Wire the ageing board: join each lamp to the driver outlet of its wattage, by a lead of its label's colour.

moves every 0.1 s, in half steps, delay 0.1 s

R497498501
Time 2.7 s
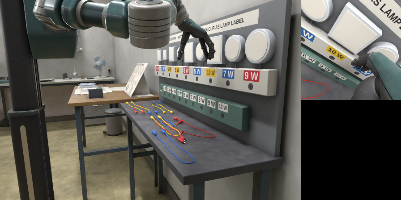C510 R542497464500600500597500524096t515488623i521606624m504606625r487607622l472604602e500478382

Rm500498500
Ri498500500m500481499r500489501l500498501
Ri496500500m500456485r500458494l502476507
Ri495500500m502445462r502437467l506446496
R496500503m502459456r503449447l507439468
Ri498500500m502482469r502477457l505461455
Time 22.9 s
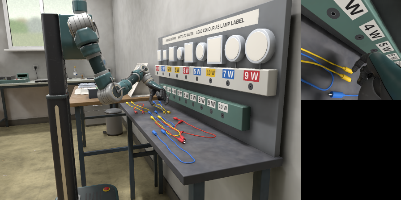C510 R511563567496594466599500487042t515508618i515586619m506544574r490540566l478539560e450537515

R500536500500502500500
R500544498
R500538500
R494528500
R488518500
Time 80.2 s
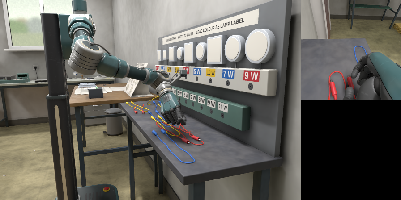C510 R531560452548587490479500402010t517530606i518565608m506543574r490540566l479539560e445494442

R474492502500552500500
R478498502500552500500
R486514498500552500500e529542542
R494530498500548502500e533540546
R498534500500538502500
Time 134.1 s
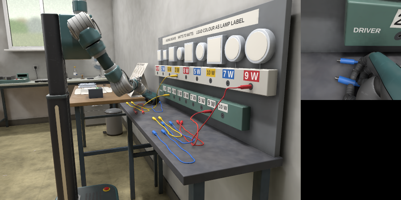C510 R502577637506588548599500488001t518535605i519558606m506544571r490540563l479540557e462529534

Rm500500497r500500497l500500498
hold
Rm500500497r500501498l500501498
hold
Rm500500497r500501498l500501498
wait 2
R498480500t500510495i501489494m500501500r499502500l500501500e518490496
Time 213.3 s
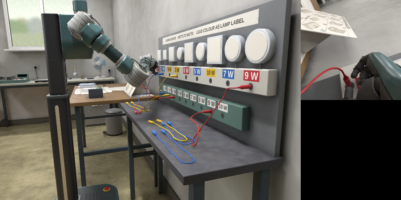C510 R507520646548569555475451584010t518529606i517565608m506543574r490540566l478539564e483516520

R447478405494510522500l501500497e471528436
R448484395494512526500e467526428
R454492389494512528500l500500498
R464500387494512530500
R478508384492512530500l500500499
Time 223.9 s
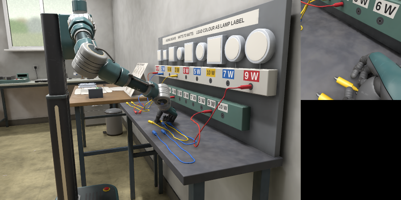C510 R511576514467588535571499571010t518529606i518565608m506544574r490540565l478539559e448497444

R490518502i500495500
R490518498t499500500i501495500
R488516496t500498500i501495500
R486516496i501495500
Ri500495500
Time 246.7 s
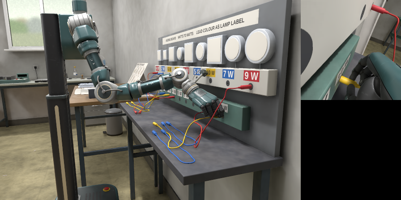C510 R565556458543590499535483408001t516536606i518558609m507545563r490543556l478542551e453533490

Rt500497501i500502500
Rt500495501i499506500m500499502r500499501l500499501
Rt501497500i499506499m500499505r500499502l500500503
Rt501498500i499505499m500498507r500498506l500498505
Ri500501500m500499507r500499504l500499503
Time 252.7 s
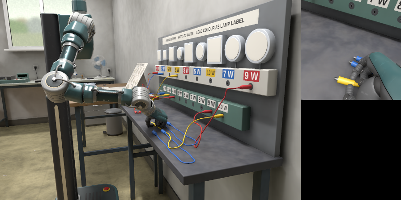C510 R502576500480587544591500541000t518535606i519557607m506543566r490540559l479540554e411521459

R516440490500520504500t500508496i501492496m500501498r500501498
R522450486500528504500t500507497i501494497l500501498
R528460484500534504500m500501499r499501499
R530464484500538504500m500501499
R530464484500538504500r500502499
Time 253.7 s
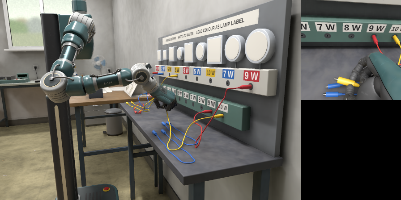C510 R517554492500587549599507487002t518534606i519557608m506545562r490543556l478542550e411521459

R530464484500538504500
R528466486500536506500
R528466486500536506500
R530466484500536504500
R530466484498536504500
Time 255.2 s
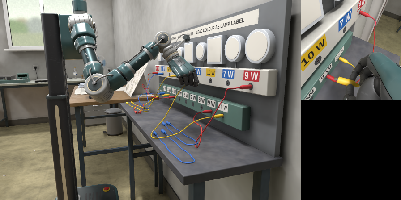C510 R544527477532590530538517409002t518534606i519557608m506545562r490543556l478542550e450524471

R522494508
hold
R498498502500500500500
R496498500
hold
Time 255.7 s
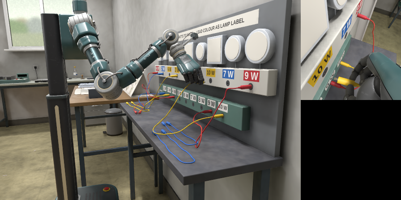C510 R549525478534590527530517406002t518534606i519557608m506545562r490543556l478542550e457523474

hold
R502498504500506496500
R506496504502510492500
R510496506504510490500
R510496506504510490500
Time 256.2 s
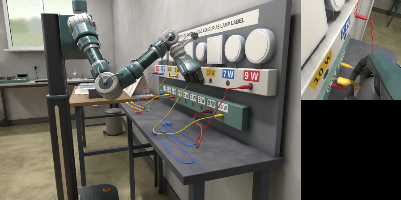C510 R551525478538589526526517405002t518534606i519557608m506545562r490543556l478542550e457524475

R512496506
R512496506500504498500
R510498504
R506500504
R506498504
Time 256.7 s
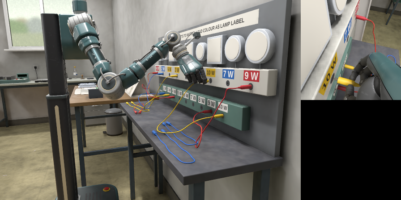C510 R554525479542587526522518404002t518534606i519557608m506545562r490543556l478542550e459524477

R506498506
R504498506
R506498506t502508496
Rt503510495i502492496
Rt503511494i502490495
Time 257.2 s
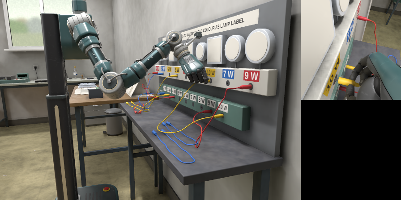C510 R556525480543587526522518404001t517535606i519557608m506545562r490543556l478542550e461524478

Rt503512494i502489495
Rt503514493i502488494
Rt503518490i503484491
R502500504t505523485i505479486l500500501
R504500504t505524484i505479485
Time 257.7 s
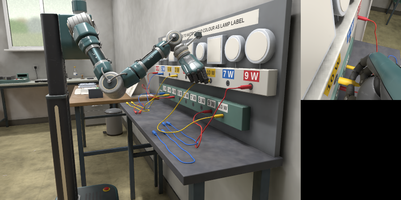C510 R556525480543587526522517404001t517535606i519557608m506545562r490543556l478542550e461524478

R508500506t505525483i505478484
R508500506
R510500506
R514500506
R516500508e510492498
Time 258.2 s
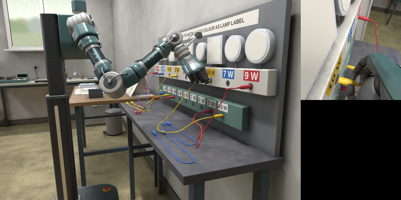C510 R557525480543587526522517404000t517535606i518557608m506545562r490543556l478542551e461523479

R518500510
R520500510
R516500508t505524484i505477483
R516502508
hold
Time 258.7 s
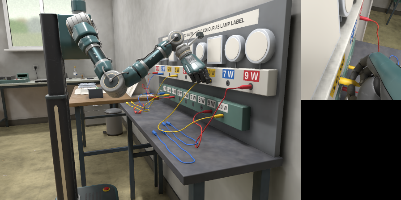C510 R558525481543587525522518404000t515536606i518557608m506545562r490543556l478542551e463522479

hold
R504502504
R496502502t505518489i504482488
R494502502t501507497i501493497
Rt499500500i499500500
Rt499499500i500501500
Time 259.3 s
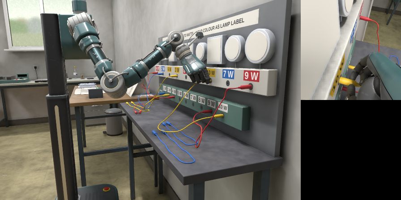C510 R558525481543587526522517404000t515535606i518557608m506545562r490543556l478542551e462523479

Rt500498500i500502500
Rt500497501i500502500
Rt500494501i499506500m500499502r500499501l500499501
Rt501494501i499507499m500499506r500499502l500500503
Rt502497499i499504499r500498506l501498505
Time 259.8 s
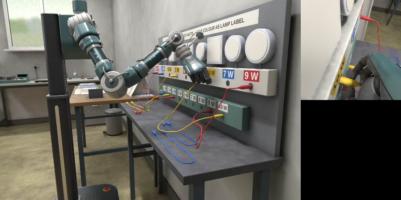C510 R558525481542587526522518404007t515531607i518561608m506545563r490543556l478541551e462523479

Rt502500500i500501500m500500506r500499504l501499503
R498498500t502501500m500500506r500497504l501498504
Rr500498503
R496494500m500500503r500499503
R486478496l500500502
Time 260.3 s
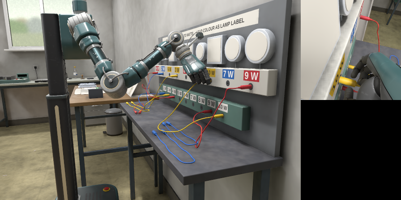C510 R558525481542587526522518404011t517529607i518565608m506544573r490539563l479539557e462523478

R476464488500496500500m500500501r500500502
R472468484498482498500r500500502
R470482482496468498500r500501501
R460490491494456496500r500501501
R444488503492450496500e433500451
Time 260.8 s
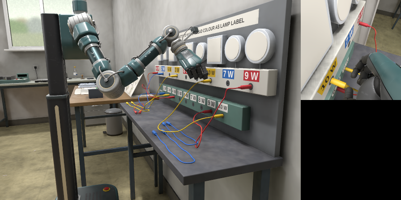C510 R552519478540587530534516407010t517529607i518565608m506544574r490539566l478539559e458522473

R424480519492446496500e425498453
R410474531492444496500e423500461
R405472537494444496500
R407476539494446496500
R423482537494446496500
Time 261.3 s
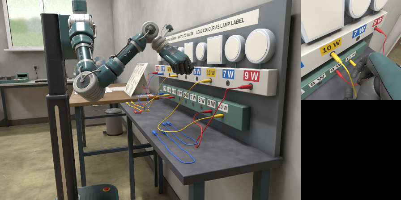C510 R532515483525588540574509434011t517529607i518565608m506544574r490540566l478539559e439522462

R442494533494444498500
R468508526492444498500
R490518522492446496500
R504524518494446496500
R508528518494444496500
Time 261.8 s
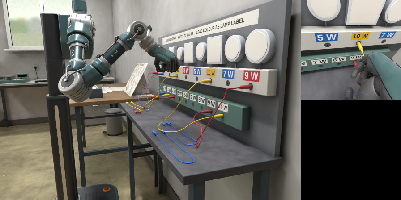C510 R519514491507590542598503478011t517529607i518565608m506544574r490540566l478539559e428521459

R510530518494444496500
R510528520492446496500
R510528520492446496500
R510532520494446496500
R510546518494448496500
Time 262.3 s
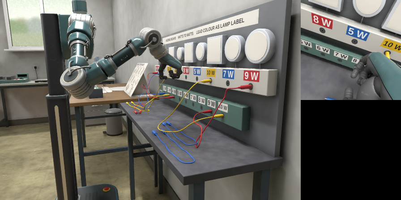C510 R521523495489593535596501529011t517529607i518565608m506544574r490540566l478539559e433517455

R510564516494450496500
R508590512494466496500
R506612506496482498500
R500618502
R498610502
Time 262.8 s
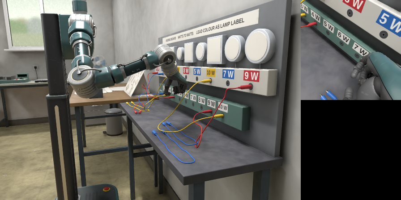C510 R523543498479594525579501562011t517529607i518565608m506544574r490540566l478539559e438517456

R496588504
R496564504e490522524
R496534504
hold
hold
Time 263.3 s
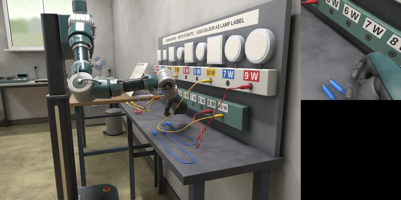C510 R523564499479594525579501562011t517529607i518565608m506544574r490540566l478539559e435523463

R498498500
R498500500
R494516506
R492534512
R490540514
R492536512500502498500
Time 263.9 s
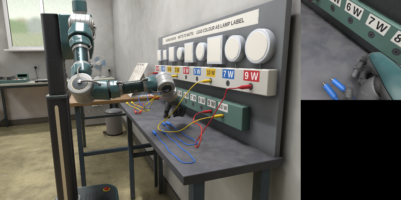C510 R522568499479595525579501562011t517529607i518565608m506544574r490540566l478539559e434524464

R494530510
R496524508
R500516508
R502512508
R506508508
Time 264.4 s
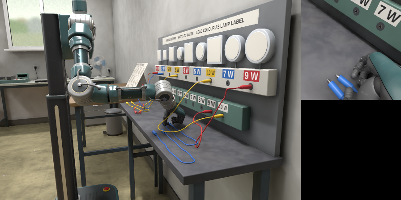C510 R522576502480595525579500561011t517529607i518565608m506544574r490540566l478539559e433527467

R506508510
R508508510
R506508510t500503500i500497500
Rt500505500i501495500
R496508504i501495500
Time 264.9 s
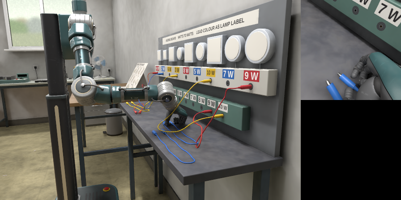C510 R524577503480595525579500561010t518529606i518564608m506544574r490540566l478539559e435527468

R494508500i501495500
R492506500i500495500
R492506500i499500500
Rt500500499i500498498r500500499
Rt500503498i501495497m500500497r500500497l501501498
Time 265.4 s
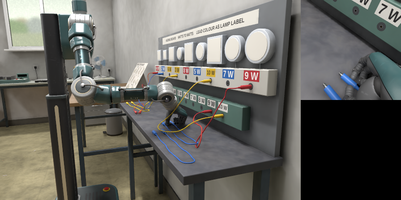C510 R524577503481595525579500561004t518533606i518559608m506544574r490540566l478539559e435527468

R494506500t501505498i502492497
Ri501494498m500500497r500500497l501500497
Rt500506499i501493498m500500497r500500497l500500498
Rm500500497l500500498
Rm500500497r500500497l500500498
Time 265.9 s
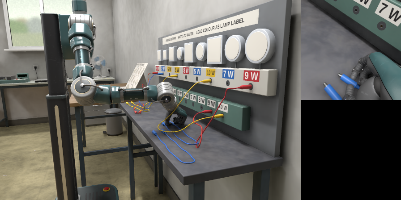C510 R524577503481595525579500561002t518534605i519558607m506544570r491540562l479539556e435527468

hold
Rt501506498i501492497m500500497r500500497l500501498
R496502502t501508497i501491496m500500497l500501498
R496482502t501512494i502487493m500500497r499501498l500501498
R496454502t502513493m500501498l500501498
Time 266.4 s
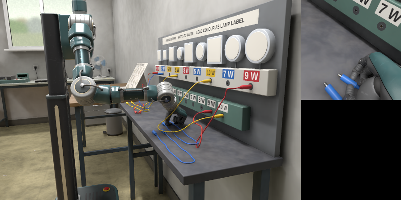C510 R524577503481595525579500561001t518534605i519557607m506544566r491540559l479540554e435527468

R496420502t502512494m500501498
R496398502t502507497i499492496r500501499
R496388500t502506498i498493496l500501499
R494388500t503508497i499491495r500501499
R478392496t503510496i500490494r500502499e502476474
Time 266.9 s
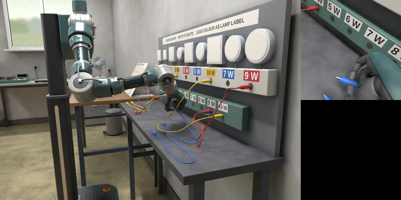C510 R523557503480595525579500561001t517535605i520557608m506545563r490541557l478542551e435523462

R458400491502502500500t503511494i501488493
R434418483502506500500t503513493i502487492
R416434477500508500500t503514493i503486492
R406446471500510500500
R407454465500514500500
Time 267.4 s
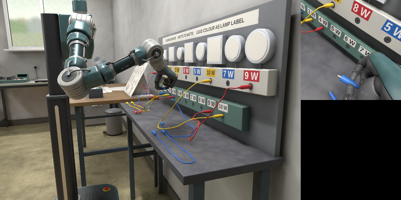C510 R511532499482595526582499558001t518535605i519556608m506545563r490543556l478542551e427517455

R435466455500522498500
R469478446502532498500
R503492446502536498500e470516520
R525502448500536496500t502512494i503488493
R535506449500536496500t502513493i503487492
